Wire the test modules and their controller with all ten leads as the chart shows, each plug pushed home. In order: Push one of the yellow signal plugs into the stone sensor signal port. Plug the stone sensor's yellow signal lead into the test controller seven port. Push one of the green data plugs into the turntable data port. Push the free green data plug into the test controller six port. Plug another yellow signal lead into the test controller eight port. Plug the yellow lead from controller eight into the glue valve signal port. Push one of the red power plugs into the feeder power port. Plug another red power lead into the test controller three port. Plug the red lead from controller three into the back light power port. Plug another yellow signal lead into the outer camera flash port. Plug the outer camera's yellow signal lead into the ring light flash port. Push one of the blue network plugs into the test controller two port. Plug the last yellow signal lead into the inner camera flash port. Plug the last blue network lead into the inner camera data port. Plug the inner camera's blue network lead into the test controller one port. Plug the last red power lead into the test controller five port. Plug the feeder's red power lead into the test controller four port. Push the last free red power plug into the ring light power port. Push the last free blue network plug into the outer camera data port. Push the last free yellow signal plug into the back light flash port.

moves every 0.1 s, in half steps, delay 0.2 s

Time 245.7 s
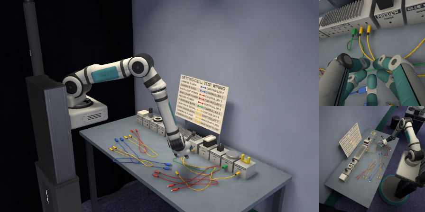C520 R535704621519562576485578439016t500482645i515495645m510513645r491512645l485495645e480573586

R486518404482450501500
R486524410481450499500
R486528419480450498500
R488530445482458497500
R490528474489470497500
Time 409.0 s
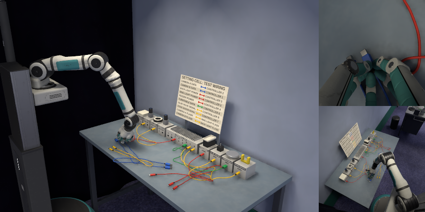C520 R438728708468579552543561433007t500489647i513495648m509508646r491509646l487496648e412588680

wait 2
R496502501
hold
R494500502
R494496502
R494492502
R496484501
R498474499i492503496
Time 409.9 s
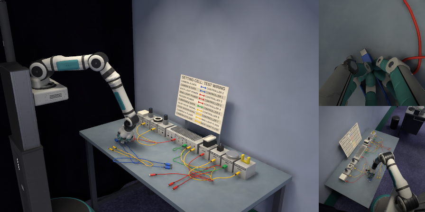C520 R438728709468579552543561433004t500491645i513495647m508507646r492508646l488496647e412588680

R498462499t500498501i501500500m499502501r501502501l499500500
R498450501t500501500i496502498m497499498r504498498l504502498
R498438501t500503498i492503496m494495496r506495496l508503496
R498436501t500504498i491503495r506493495l509503495
R498458499t500504498i491503495m493493495r507493495l510503495
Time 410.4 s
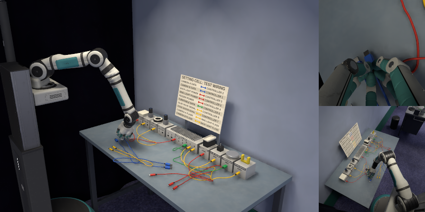C520 R438721709468579552543561433006t500490646i513495647m508509647r492509647l487496647e410581680

Rt500505497i490504494m493492494r507492494l510503494
Rt500506496i489504493m492492493r508491493l511504493
R498498501i488504493m491491493r509490493l512504493
Rt500506496i487504492m491490492r509490492l513504492
hold
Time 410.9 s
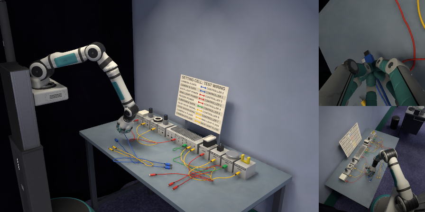C520 R438712709468579552543561433003t500492645i511496646m507507646r493508646l489496646e408574680

hold
R507490496502512501500t500506497m491491493
R522482491505526503500
R547476484507542502500
R571478481509554502500
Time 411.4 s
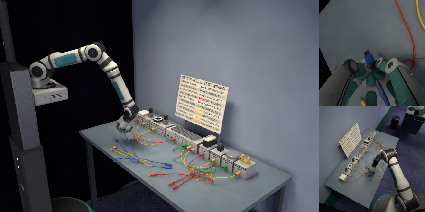C520 R439712709469579553540562432002t500492644i511496646m507507645r493507646l489496646e408574680

R587484476509558502500
R593490476511560501500
R598494477511560501500
R599500476510560499500
R602504480510560497500
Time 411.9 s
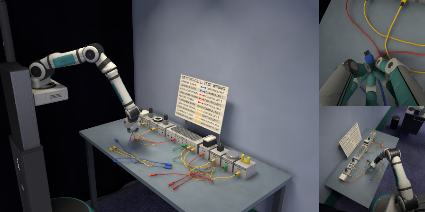C520 R459707704496573568505568427002t500492645i511496646m507507646r493507646l489496646e407575672

R601510482509560495500
R600518487508560493500
R600528491507560494500
R596542498507556494500
R585550506507552494500
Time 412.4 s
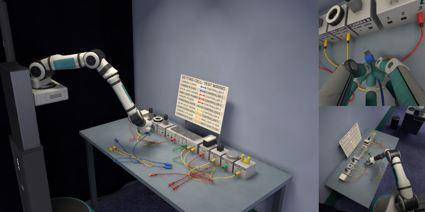C520 R488709698534567566469574441002t500492645i511496646m507507646r493507646l489496646e409583669

R559550509505538494500
R533540511501524496500
R512522507499512496500
R501506504
hold
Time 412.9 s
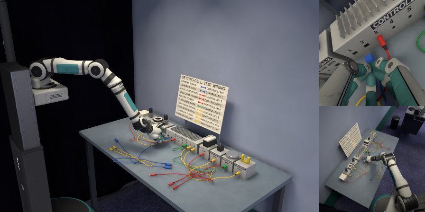C520 R508721698559562551452578460002t500492645i511496646m507507646r493507646l489496646e412598675

hold
hold
R501500504505500496500
R504500505508498491500
R506500505509498489500
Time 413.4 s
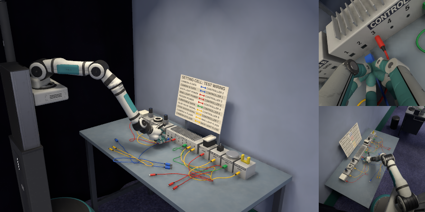C520 R508722699561562550452578461002t500492645i511496646m507507646r493507646l489496646e412599676

R506498505509498489500
R506498507
R506498507503500497500
R504498507
R504498507
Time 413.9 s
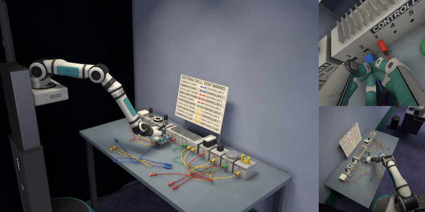C520 R510722700564554554459584466002t500492645i511496646m507507645r493507646l489496646e412605675

R504496505
hold
hold
R504498505508500491500
R507498508514500483500
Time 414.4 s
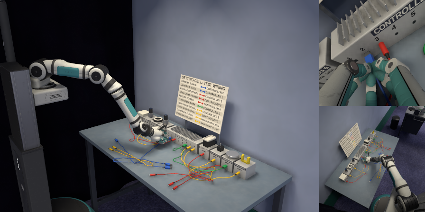C520 R511722701565553555458585466002t500492645i511496646m507507646r493507646l489496646e412606675

R507498508511500486500
R509494508
R512492511
R513492515
R515492516
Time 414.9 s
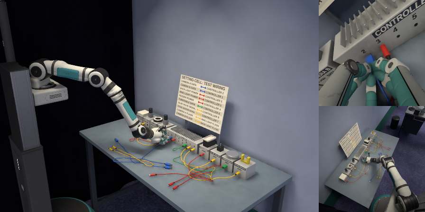C520 R512723702568545558465589472002t500492645i511496646m507507646r493507646l489496646e412611675

R515494516
R515494514
R518492518
R520492519
R521492521
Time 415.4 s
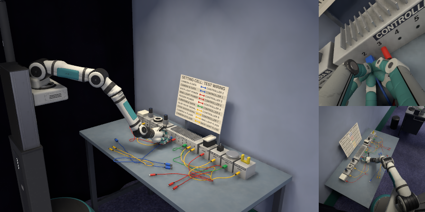C520 R514722703568546557464589472003t500492645i511496646m507507646r492508646l489496646e412612675

R518492518t500504498i490503494m492492494r509492494l510503494
Rt500502499i494502496m494495496r506495496l507502496
R512494513
R505496509t500502499
R501498504
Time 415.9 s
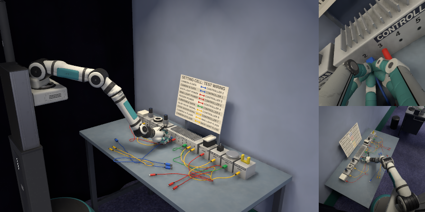C520 R514722703568546557464589472004t500492645i511496646m508508646r491508646l489497646e412612676

R499500502m494494496
hold
R499498504t500503498i491503495m493493495r507493495l509503495
Rt500504498i490503495r508493495l510503495
Rt500505497i489504494m492492494r509492494l511504494
